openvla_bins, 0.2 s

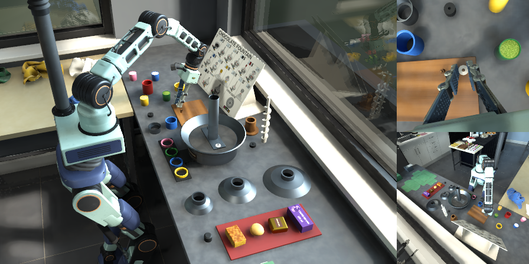R -95 -145 2086, -33 84 43, -48 -54 69, 20. Base. Camera 1971, 0 -79 -62

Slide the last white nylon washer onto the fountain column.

128 124 125 128 128 128 31 128 128 128
